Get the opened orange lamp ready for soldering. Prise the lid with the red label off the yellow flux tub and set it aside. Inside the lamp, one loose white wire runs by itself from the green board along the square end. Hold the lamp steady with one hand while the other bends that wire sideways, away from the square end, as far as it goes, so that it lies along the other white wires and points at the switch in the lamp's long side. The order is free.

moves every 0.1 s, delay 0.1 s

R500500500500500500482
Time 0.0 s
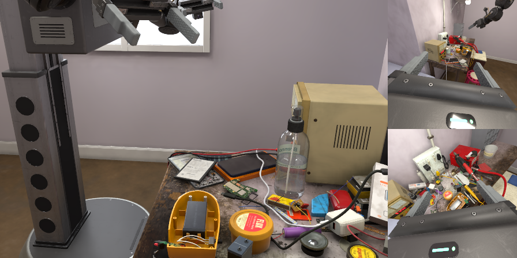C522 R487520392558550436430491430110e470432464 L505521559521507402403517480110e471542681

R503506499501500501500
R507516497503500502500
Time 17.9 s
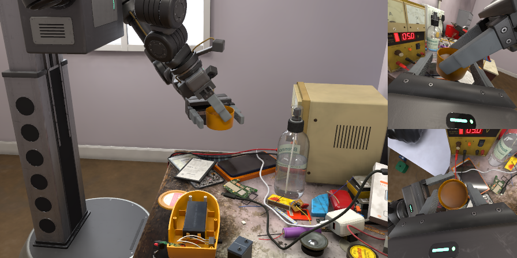C522 R515573456560580508513500401066e496469480 L513577451527505404404500473090e476572579

R500499494500502500500 L493498526
R501499483500506500500 L493496537502500501500
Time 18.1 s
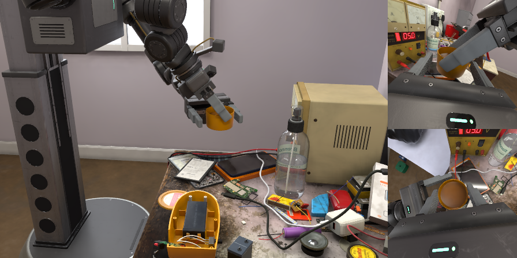C522 R515573456560580508513500401066e496469480 L512577454527505404404500473090e476573582

R503500469500510500500 L496492539506499502460
R505501456500515500500 L502487534511499504460
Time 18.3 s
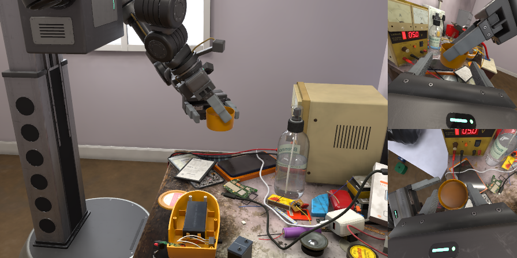C522 R515573453560580506510500400066e496469479 L511576461527507404404500473090e477575589

R505502446500518500500e501505486 L509483527515499505460
R505502442500519500500e501506486 L513481522517499505460
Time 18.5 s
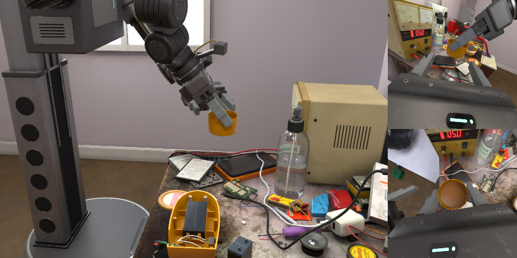C522 R516573444560580500500500400066e497470476 L511574469528514405404499472076e480575596

R505502441500520500500e502509488 L514481520517499505468
R505502441499520500500e502511489 L514481519517498506500
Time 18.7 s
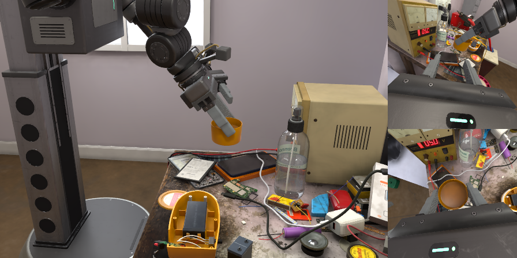C522 R517574432559580492486500401066e497471473 L513570473528526408404499471049e486570599

R505502440499519500500 L514481520518498506500
R505503441499518500500 L514482520518498506500
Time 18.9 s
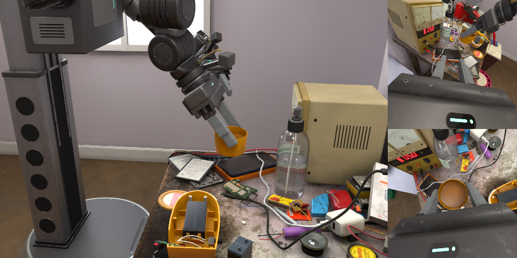C522 R519574420558580484472501404066e497474470 L516566478528538412405499469030e493563599

R505505441499518500500 L514480520518498506500
R504506442499518500500e500515480 L514481520518499506500
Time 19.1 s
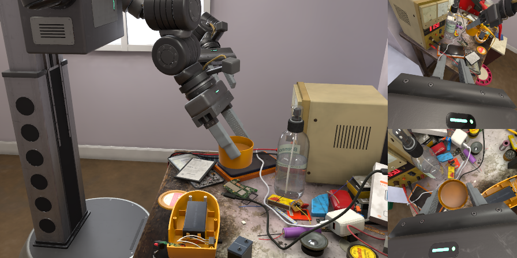C522 R519575410556580478463500407066e498476467 L518563481527547416405499468030e500554597

R504507442499517500500e498514476 L513480520517499506500
R504508442499517499500e497516474 L513480520518498506500e525433488
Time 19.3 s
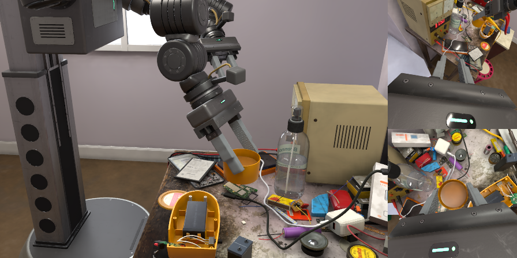C522 R521576398552580471452500412066e498480462 L521559485526558423406499467030e506544594

R503515451499514499500e497521476 L511482518516498505500e521432491
R502526468499509500500 L509486515513498504500e515443497
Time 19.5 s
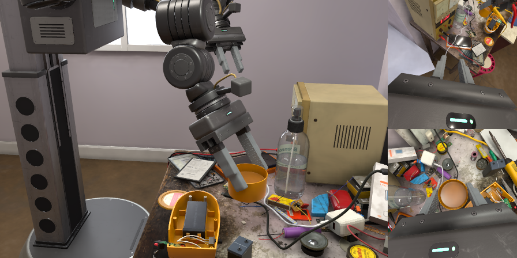C522 R521578386548580465442500419066e497483457 L524555489524567430406499466030e511531592

R501532483500505500500 L506491511509499503500e508463498
R501530495
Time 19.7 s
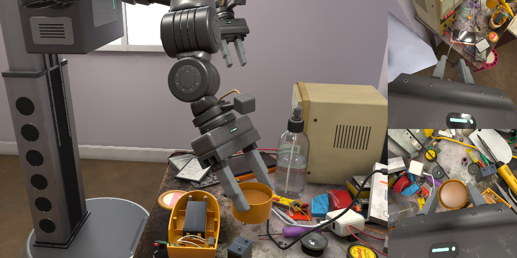C522 R522583375545580460433500425066e496488452 L526551493523576440407500464030e514519591

R500524500 L500499502
R499517501e502519502
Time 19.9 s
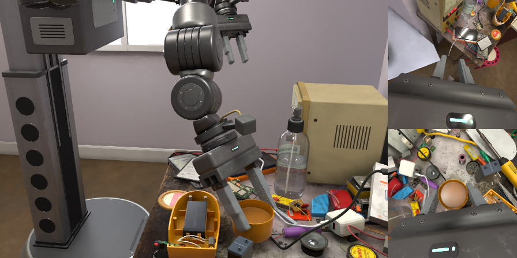C522 R522590374544580459432500427066e496494450 L527550495522579443407500464030e515515591

R499509500e502516505
R500505501e502511505
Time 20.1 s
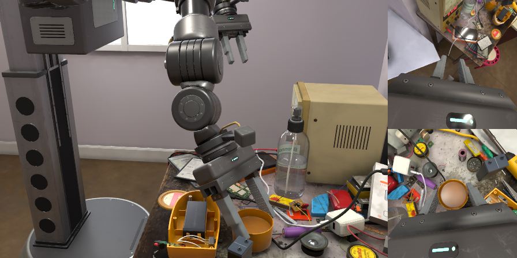C522 R522594374544580459432500427066e497498450 L527550495522579443407500464030e515515591

R500502501500500500520e502507504
R500502501e502504502
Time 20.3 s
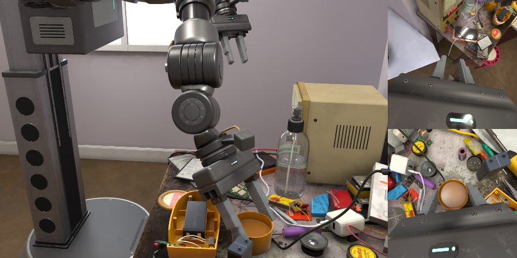C522 R522595374544580459432500427066e497500452 L527550495522579443407500464030e515515591

Re500501500
hold
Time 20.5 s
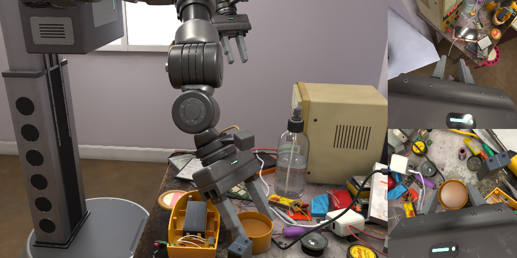C522 R522595374544580459432500427066e497501452 L527550495522579443407500464030e515515591

hold
hold
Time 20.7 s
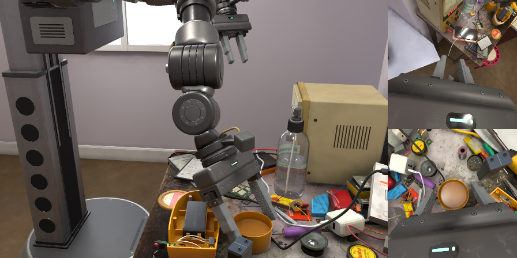C522 R522595374544580459432500427086e497501452 L527550495522579443407500464030e515515591

hold
hold
hold
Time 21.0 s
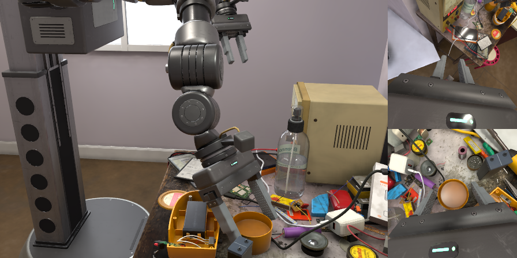C522 R522595374544580459432500427086e497501452 L527550495522579443407500464030e515515591

R499489501
R497478503500501500512
R493468506499503500500
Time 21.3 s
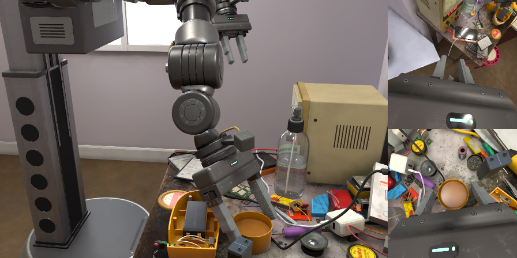C522 R522594374544580459432500427086e497500452 L527550495522579443407500464030e515515591

R490466508500505500500
R488473508500510500500
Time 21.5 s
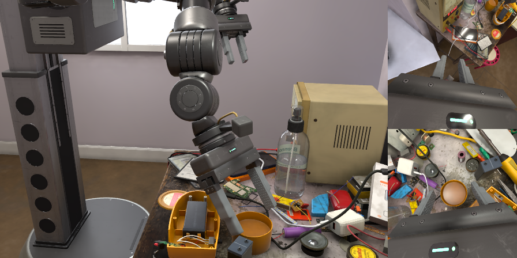C522 R521588375544580458431500428090e498495455 L527550495522579443407500464030e515515591

R485484508500516500500
R484493509500518501500
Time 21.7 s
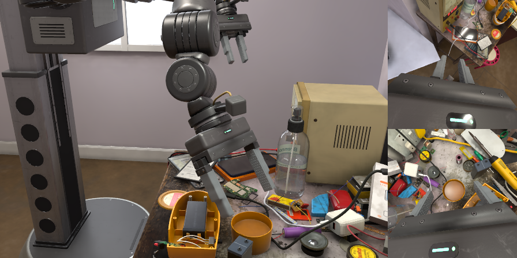C522 R518581377541580456426500432098e498489458 L527550495522579443407500464030e515515591

R484497509500519501500
R483498508500519500500e503496522
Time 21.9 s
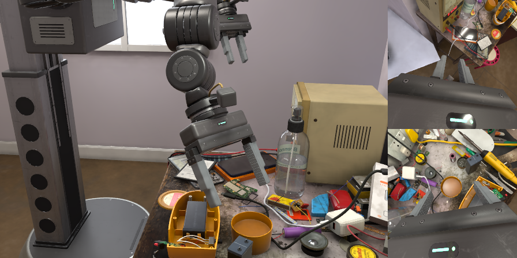C522 R515580379535580451418500443098e499488464 L527550495522579443407500464030e515515591

R483498509500519500500e502495520
R483497509500519500500e501495518
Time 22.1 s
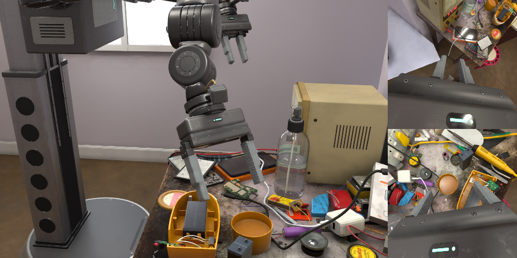C522 R512579380528580447411500454098e500487468 L527550495522579443407500464030e515515591

R484498509500519500500
R484498509500519501500
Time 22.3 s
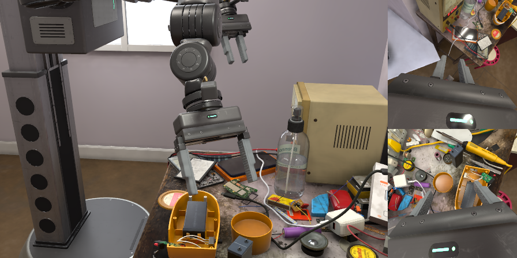C522 R509579382522580444407500464098e500486472 L527550495522579443407500464030e515515591

R483498510500519501500
R483497510500519500500
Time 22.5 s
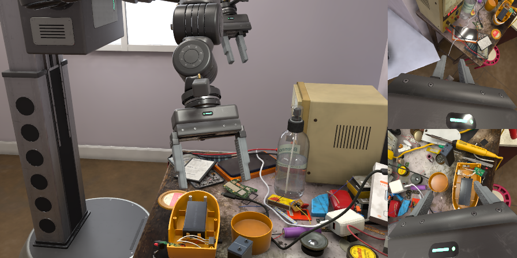C522 R505579384514580442403501477098e500485476 L527550495522579443407500464030e515515591

R484498509500518500500
R488503504500513501500
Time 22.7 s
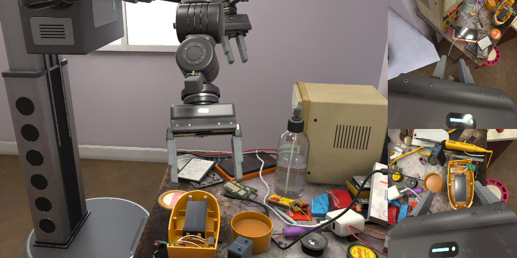C522 R501578386504580440400500494098e500485479 L527550495522579443407500464030e515515591

R492508500500508501500
R496511496500504500500
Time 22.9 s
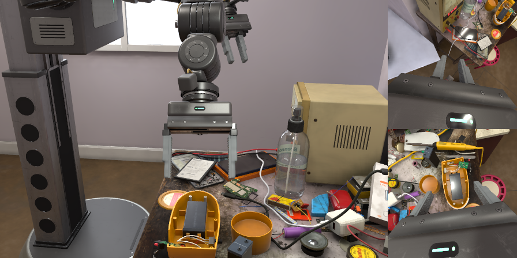C522 R498578387497580440400500504098e500485480 L527550495522579443407500464030e515515591

R498510495
R499506497
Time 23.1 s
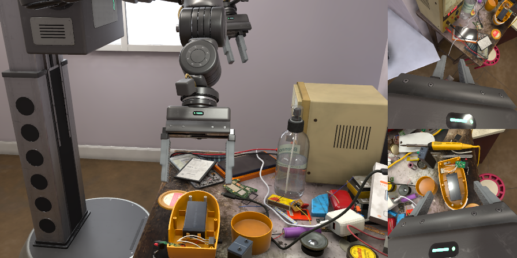C522 R497580387495580440400500508098e501487479 L527550495522579443407500464030e515515591

hold
hold
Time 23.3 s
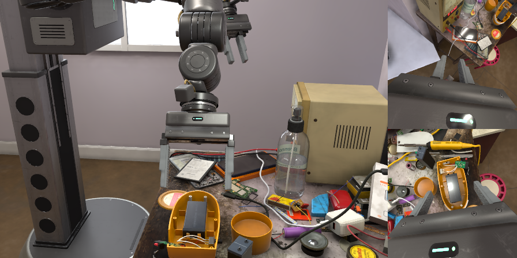C522 R497582386495580440400500508098e501488478 L527550495522579443407500464030e515515591

R500500500
hold
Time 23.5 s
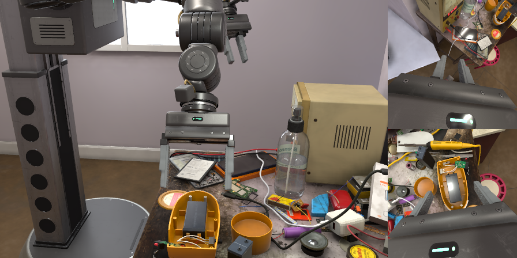C522 R497582386495580440400500508098e501488478 L527550495522579443407500464030e515515591

R500504497500500500496
R499510491
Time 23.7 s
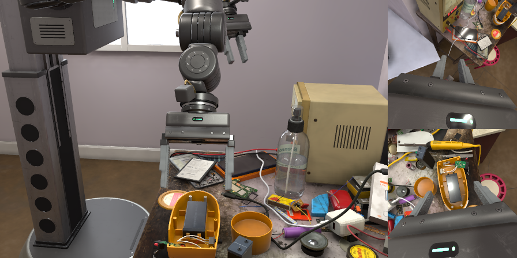C522 R497582386495580440400500508098e501488478 L527550495522579443407500464030e515515591

R499515488
R499517487
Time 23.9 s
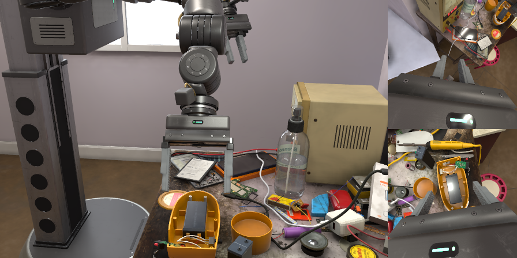C522 R497584384495580440400500508094e501490476 L527550495522579443407500464030e515515591

R500517490
R499516493e501519496
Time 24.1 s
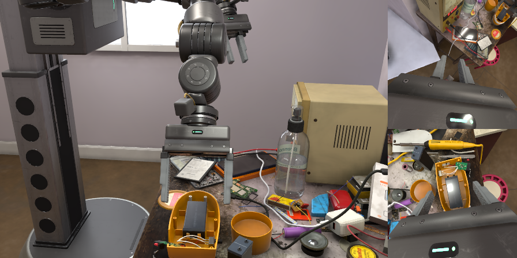C522 R497587382495580440400500508094e501493473 L527550495522579443407500464030e515515591

R499514496e501520500
R499512497
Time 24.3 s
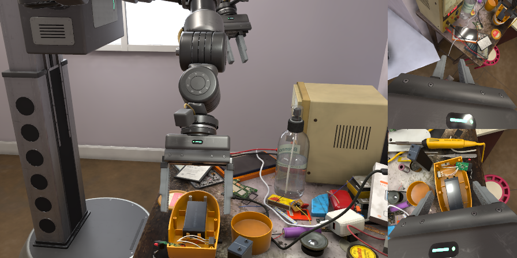C522 R497591380495580440400500508094e501497472 L527550495522579443407500464030e515515591

R500509498
hold
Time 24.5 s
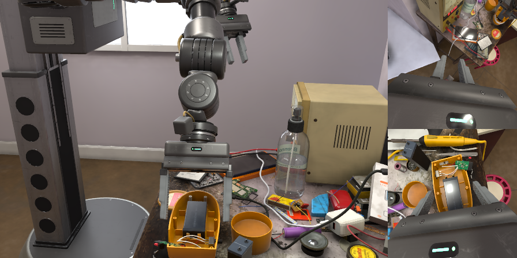C522 R497594379495580440400500508094e501501472 L527551495522579443407500464030e515515591

R499502500
hold
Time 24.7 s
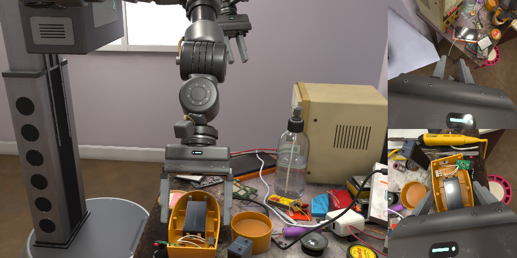C522 R497595379495580440400500508094e501502471 L527550495522579443407500464030e515515591

R500500500500500500460
R500500500500500500460
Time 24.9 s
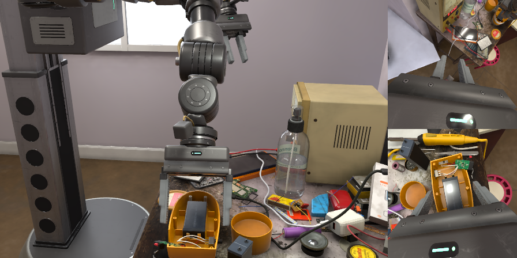C522 R497595379495580440400500508094e501502471 L527550495522579443407500464030e515515591

R500500500500500500460
R500500500500500500460
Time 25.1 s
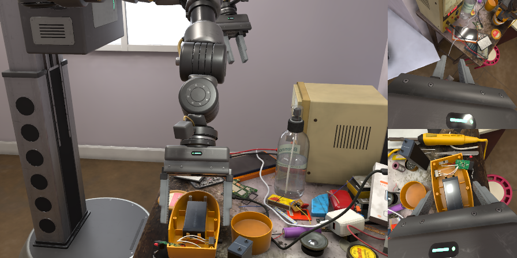C522 R497595379495580440400500508087e501502471 L527550495522579443407500464030e515515591

R500500500500500500490
R500500500500500500490
